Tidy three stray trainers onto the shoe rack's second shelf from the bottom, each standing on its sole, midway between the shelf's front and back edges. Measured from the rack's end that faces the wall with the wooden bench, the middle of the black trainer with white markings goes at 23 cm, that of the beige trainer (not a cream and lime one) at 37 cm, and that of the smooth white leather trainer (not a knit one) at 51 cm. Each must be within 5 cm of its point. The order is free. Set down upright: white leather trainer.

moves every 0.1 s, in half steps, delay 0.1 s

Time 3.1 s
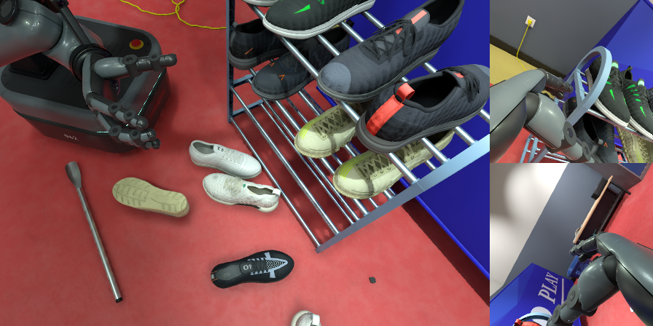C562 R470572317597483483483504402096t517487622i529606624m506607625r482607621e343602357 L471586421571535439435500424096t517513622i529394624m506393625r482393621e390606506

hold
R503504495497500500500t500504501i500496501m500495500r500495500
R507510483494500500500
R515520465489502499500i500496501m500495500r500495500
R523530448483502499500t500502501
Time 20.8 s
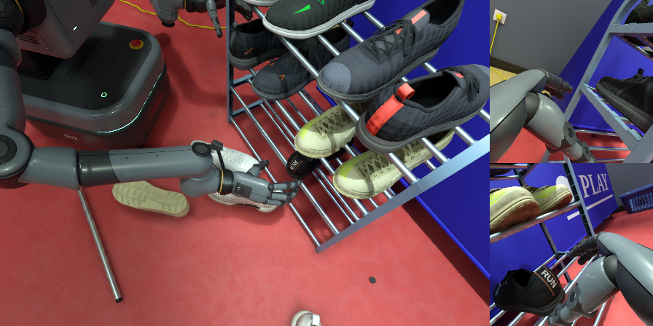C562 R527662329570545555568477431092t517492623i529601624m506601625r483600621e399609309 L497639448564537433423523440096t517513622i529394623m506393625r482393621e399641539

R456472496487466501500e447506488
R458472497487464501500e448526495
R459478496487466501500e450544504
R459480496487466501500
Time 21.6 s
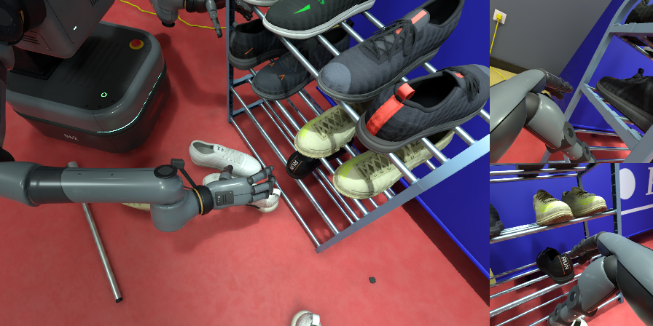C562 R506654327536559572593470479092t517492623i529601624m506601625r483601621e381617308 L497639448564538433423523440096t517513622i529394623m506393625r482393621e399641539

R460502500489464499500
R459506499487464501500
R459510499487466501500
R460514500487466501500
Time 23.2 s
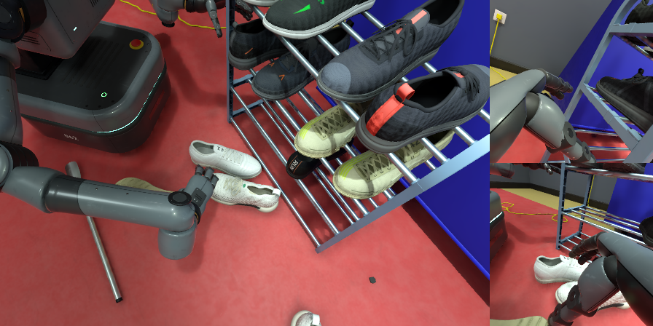C562 R466678326467586540559486580092t517492623i529601624m506601625r483601621e389620310 L497639448564538433423523440096t517513622i529394623m506393625r482393621e399642539

R457566500486466502500
R459566502487466501500
R463560503487470501500
R467550502489476499500
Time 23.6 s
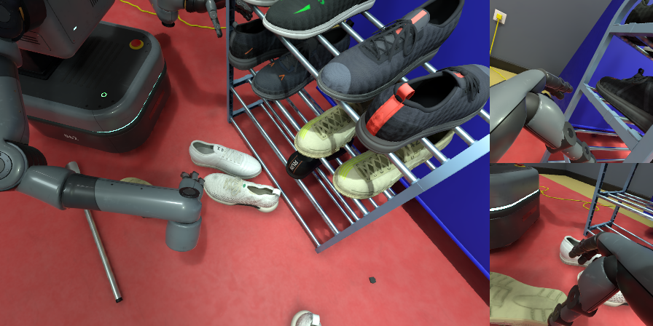C562 R456692326458588522536494593092t517492623i529601624m506601625r483601621e391622312 L497639448564538433423523440096t517513622i529394623m506393625r482393621e399641539

R477534501492482499500
R486524502496488501500
hold
R497502500
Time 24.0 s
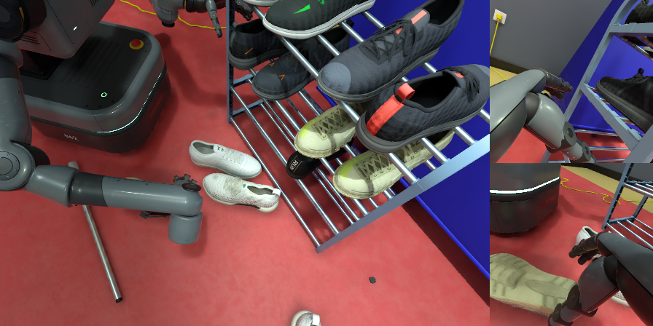C562 R452699326456589512525499597092t517492623i529601624m506601625r483601621e391625313 L497639448564538433423523440096t517513622i529394623m506393625r482393621e399641539

hold
R500500500
hold
R499510501
R497520503
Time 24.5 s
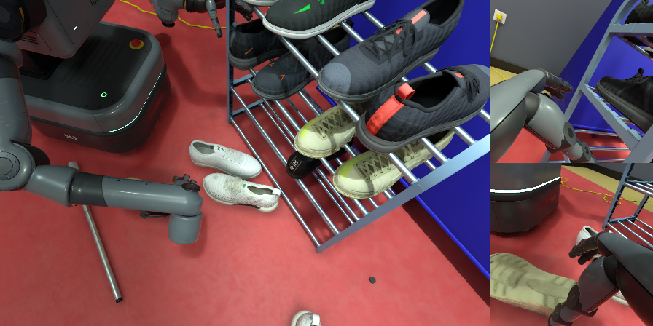C562 R452700326456589512525499597092t517492623i529601624m506601625r483601621e391625313 L497639448564538433423523440096t517513622i529394623m506393625r482393621e399641539

R496536504
R493548504497500500500t500504500i500496500m500497500r500498500
R490558506t500504501i500497501m500499500r500496500
R491556505t500508501i500496501m500498500
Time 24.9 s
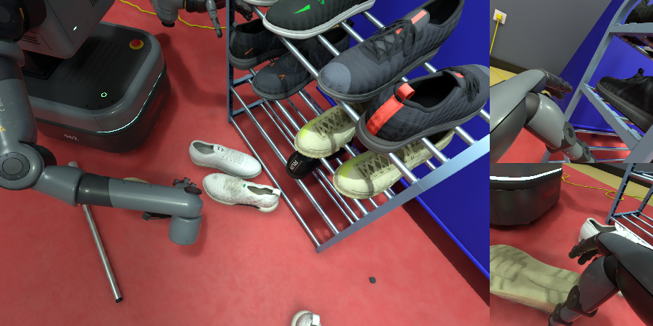C562 R450709327456589511525500597088t517495624i528598625m506600625r483600621e392628315 L497639448564538433423523440096t517513622i529394623m506393625r482393621e399641539

R493550504t500501500i500499500
R494536502t500504500i500497500m500499500
R496526501t500498499i500501499m500498500
R497516500
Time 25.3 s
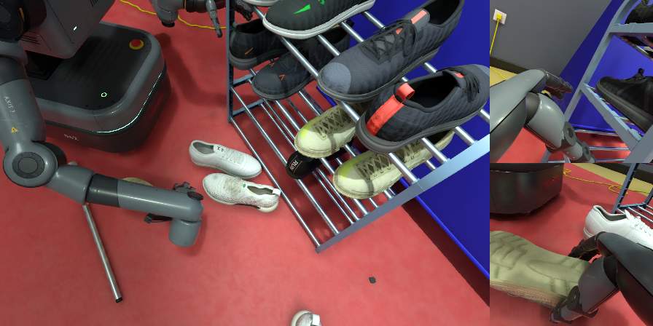C562 R448718328456589511525500597081t517499624i528595625m506599625r483597621e394633319 L497639448564538433423523440096t517513622i529394623m506393625r482393621e399641539

R499508501
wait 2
Rt500504500i500496500m500497500r500498500
Rt500506500i499493500m500495500r500496500
Rt500506500m500495500r500495500
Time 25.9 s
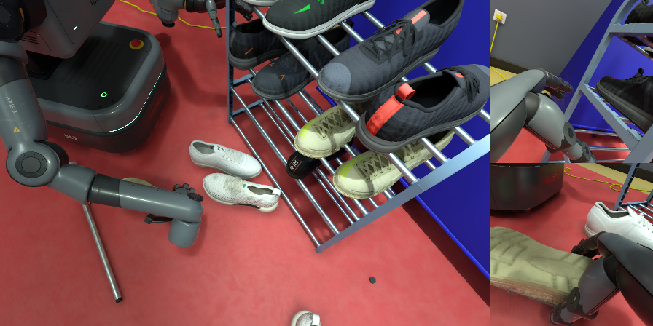C562 R448720328456589511525500597082t517498623i528596624m506597625r483597621e395634320 L497639448564538433423523440096t517513622i529394623m506393625r482393621e399641539

Rt500506500i499493500m500495500r500495500
Rt500506500i499493500m500495500r500495500
Rt500506500i499494500m500495500r500495500
Rt500501500i500499500m500495500r500495500
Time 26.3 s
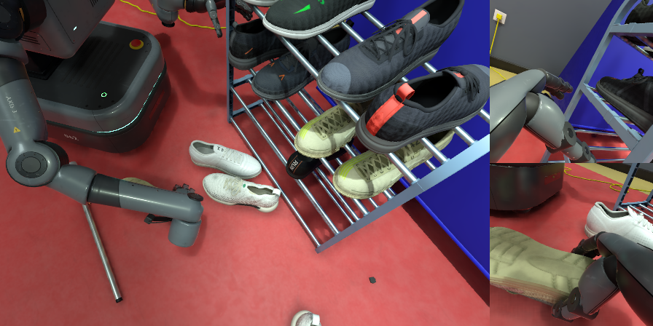C562 R448720328456589511525501597067t517505623i527587624m506590625r484590621e395634320 L497639448564538433423523440096t517513622i529394623m506393625r482393621e399641539

Rm500495500r500495500
Rm500495500r500495500
Rt500505501i500497501m500501500r500495500
Rt500510500i500495500m500500499
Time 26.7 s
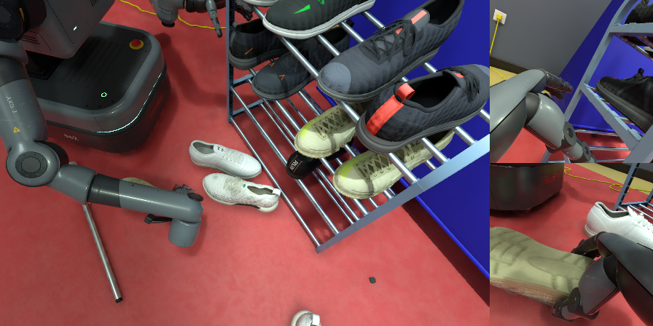C562 R448720328456589511525500597065t517505623i527587624m506585625r484584621e395634320 L497639448564538433423523440096t517513622i529394623m506393625r482393621e399641539

Rr500499500
Rt500508500m500498500
hold
hold
R499490501503502503500
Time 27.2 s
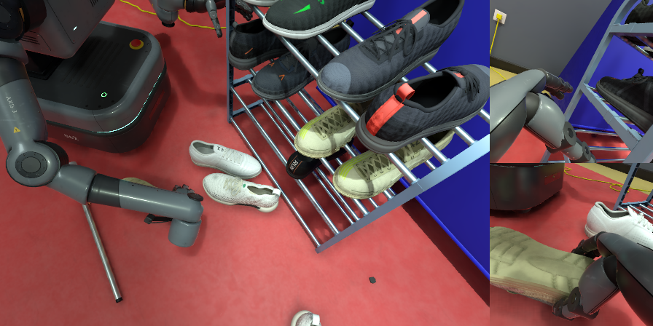C562 R448720328456589511525501597063t517506624i527585624m506586625r484584621e395634320 L497639448564538433423523440096t517513622i529394623m506393625r482393621e399641539

R497478500504502507500e503488492
R496462501504500510500
R491448502505500514500
R484436503504500520500
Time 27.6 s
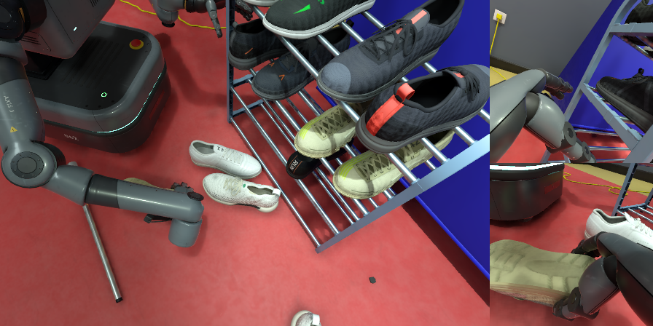C562 R447714328451586513525500597063t517506624i527586624m506586625r484584621e395632318 L497639448564538433423523440096t517513622i529394623m506393625r482393621e399642539

R478428506506500524500
R473426508507500523500
R465430509507500523500
R458436510507500523500
